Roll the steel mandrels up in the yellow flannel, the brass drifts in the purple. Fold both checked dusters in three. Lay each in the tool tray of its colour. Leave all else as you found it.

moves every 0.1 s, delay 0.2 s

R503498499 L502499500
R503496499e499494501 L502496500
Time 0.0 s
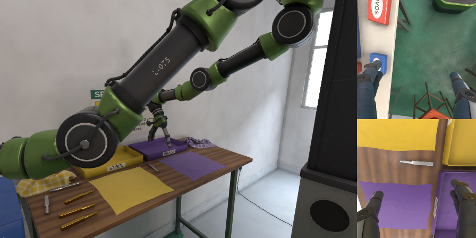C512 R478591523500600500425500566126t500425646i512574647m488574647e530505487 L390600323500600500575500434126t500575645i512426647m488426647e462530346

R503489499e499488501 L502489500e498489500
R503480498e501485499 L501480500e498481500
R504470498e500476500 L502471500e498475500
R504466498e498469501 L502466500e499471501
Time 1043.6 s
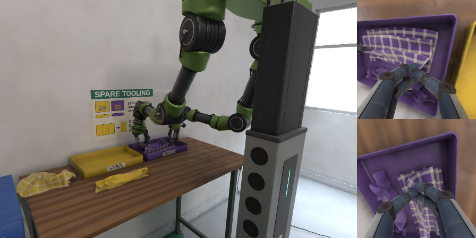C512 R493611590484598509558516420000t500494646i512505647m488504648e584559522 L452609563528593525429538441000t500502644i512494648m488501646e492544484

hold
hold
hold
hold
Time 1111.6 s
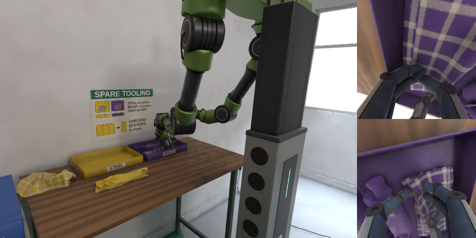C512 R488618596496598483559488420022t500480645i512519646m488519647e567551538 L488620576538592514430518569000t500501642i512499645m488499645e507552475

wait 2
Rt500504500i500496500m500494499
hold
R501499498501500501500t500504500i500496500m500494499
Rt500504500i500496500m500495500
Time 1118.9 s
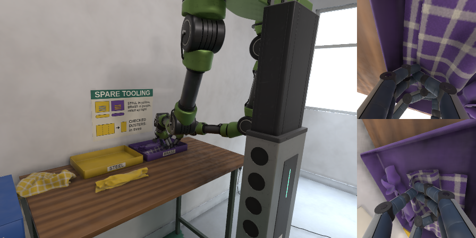C512 R490617593451583528549553430000t500492646i512504646m488505648e594561516 L488620576538592514430518569000t500501642i512499645m488499645e506552475

R501500500
R501500500500500499500
hold
hold
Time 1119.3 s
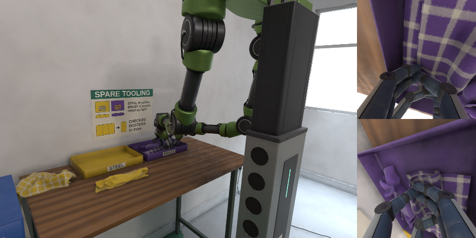C512 R489618593451583527549552430000t500492646i512504646m488505648e593561517 L488620576538592514430518569000t500501642i512499645m488499645e507552475

hold
hold
R500499500499500499500t500523486i500484491m500480489
R500498500497500498500t500510494i500495496m500493495
R500497501495500496500t500494499i500509500m500507498
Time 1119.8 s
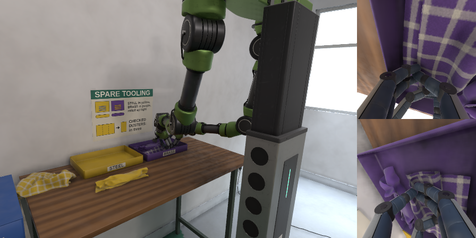C512 R489618594452584527549551430000t500492646i512504646m488505648e593561517 L488620576538592514430518569000t500501642i512499645m488499645e506552475

R499496500494500494500t500489500i500513500m500512499
R500494500493500493500t500487501i500514501m500514500
R501492499492500492500t500492501i500508501m500509501
R502489499491500491500m500503501
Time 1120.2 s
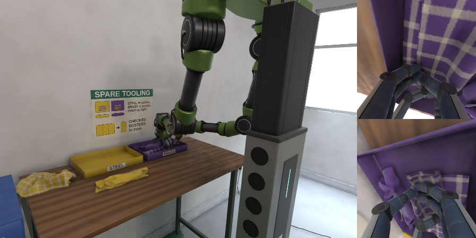C512 R489618594456587523551545427010t500486645i512513646m488513646e591560518 L488620576538592514430518569000t500501642i512499645m488499645e506552475

R503486500489500490500
R504484500488500489500
R506483500487500488500
R506482500487499488500
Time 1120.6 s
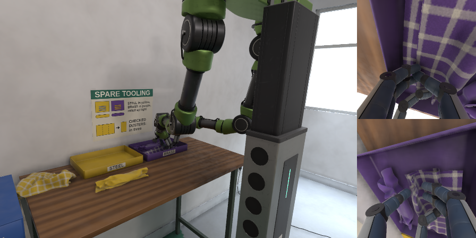C512 R490615594465593513555532423021t500480645i512518647m488518647e588560521 L488620576538592514430518569000t500501642i512499645m488499645e507552475

R507484499488499489500
R505488499491499492500
hold
R502497499498500498500
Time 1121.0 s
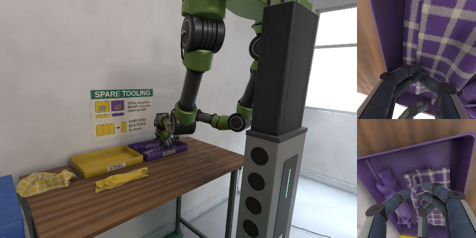C512 R492609594477597499558513420021t500480645i512518647m488518647e583558526 L488620576538592514430518569000t500501642i512499645m488499645e507552475

hold
hold
R500499499
hold
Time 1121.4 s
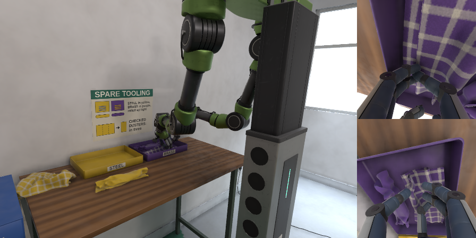C512 R493609593479598497559510420021t500480645i512518647m488518647e582558526 L488620576538592514430518569000t500501642i512499645m488499645e507552475

hold
R499499499
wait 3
R501500499499500499500t500504500i500496500m500495499
R501500498497500498500t500505500i500495500m500494499
R501502497494500497500t500505500i500495500m500494500
R500505495491500496500t500505500i500495500m500495500
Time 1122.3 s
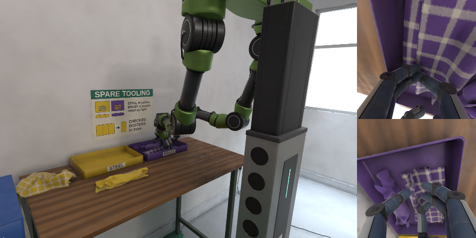C512 R492609593479598496559510420017t500482645i512517647m488516647e582558527 L488620576538592514430518569000t500501642i512499645m488499645e507552475

R500508495490500496500t500505500i500495500m500495500
R500510495490500496500t500505500i500495500m500495500
R501512496490500497500t500505500i500495500m500495500
R502514496491500497500t500505500i500495500m500495500
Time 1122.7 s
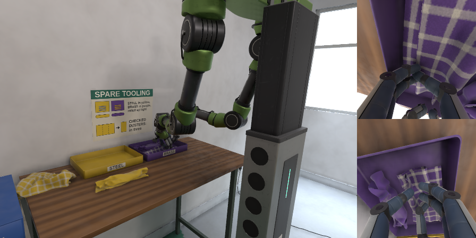C512 R492611592483598488559500419004t500488645i512511647m488510647e579556530 L488620576538592514430518569000t500501642i512499645m488499645e507552475

R501517498492500498500t500502499i500498499m500498499
R501518498494500499500t500510495i500492496m500492496
R501517498495500499500t500517490i500486493m500486493
R501513499t500522487i500482491m500482491
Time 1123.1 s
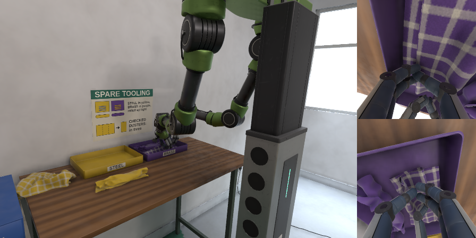C512 R493616591486596478559490420000t500493645i512506646m488505646e576555533 L488620576538592514430518569000t500501642i512499645m488499645e507552475

R500508499498500500500
hold
hold
Rt500517490
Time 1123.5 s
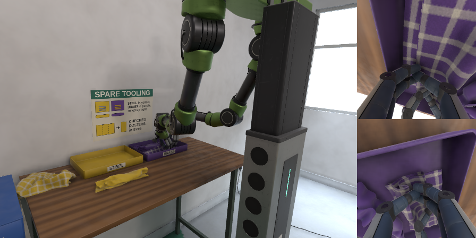C512 R493620591486596474559487420000t500499642i512502644m488501645e575554534 L488620576538592514430518569000t500501642i512499645m488499645e507552475

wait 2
R502499498
R502499497
R503499496500500499500
R504499495
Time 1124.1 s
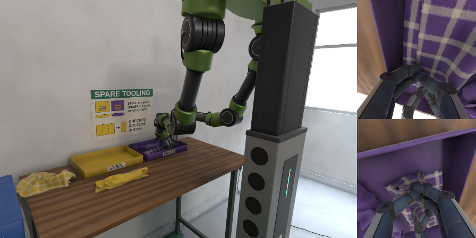C512 R493620591486595474559487420000t500499642i512502644m488501645e575555534 L488620576538592514430518569000t500501642i512499645m488499645e507552475

R505499494499500499500
R505500494
R504500494
R504499494499500499500
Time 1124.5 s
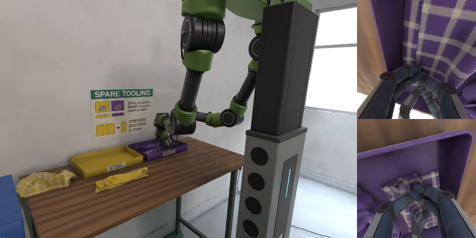C512 R494620589487595473558486420000t500499642i512502644m488501645e576555533 L488620576538592514430518569000t500501642i512499645m488499645e507552475

R505499493 Lt500488493i500511494m500511494
R505499493 Lt500494497i500506497m500506497
R505500493 Lt500501500i500501500m500501500
R504500494499500499500 Lt500504502i500498501m500498501
